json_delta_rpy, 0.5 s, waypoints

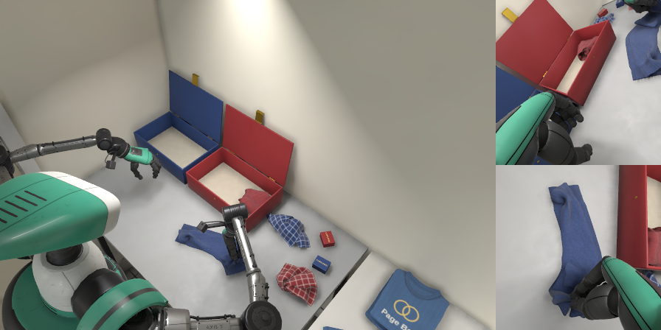R 445 -135 69, -27 -45 -85, 42 74 -52, 0, tips 11 41 124, 18 51 125, 4 53 126, -13 47 122, -28 49 109. L 450 314 135, 1 1 -100, -81 59 0, 36, tips 15 -21 124, 21 -72 125, 4 -72 125, -12 -72 121, -27 -75 109. Base. Camera 0 -621 1205, 50 47 -73, 67 -74 -1

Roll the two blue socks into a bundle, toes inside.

{"right": {"position": {"x": 12.2, "y": 18.3, "z": -13.2}, "rotation": {"roll": -8.1, "pitch": 4.1, "yaw": -0.5}, "thumb": {"thumb_x": 6.6, "thumb_y": 25.2, "thumb_z": -10.8}, "index": {"index_x": 1.7, "index_y": -15.1, "index_z": -5.9}, "middle": {"middle_x": 0.4, "middle_y": -8.6, "middle_z": -3.8}, "ring": {"ring_x": 0.0, "ring_y": -0.1, "ring_z": 0.0}, "little": {"little_x": 0.2, "little_y": 0.5, "little_z": 0.0}}, "left": {"position": {"x": -0.1, "y": -0.1, "z": 0.0}, "thumb": {"thumb_x": -0.3, "thumb_y": 0.6, "thumb_z": 0.3}, "index": {"index_x": 0.0, "index_y": -0.4, "index_z": 0.2}, "middle": {"middle_x": 0.4, "middle_y": 0.1, "middle_z": 0.1}, "ring": {"ring_x": 0.0, "ring_y": -0.1, "ring_z": 0.0}, "little": {"little_x": 0.0, "little_y": -0.2, "little_z": 0.0}}, "base": {"forward": 0.1, "left": 0.1, "turn_left": 0.0}}
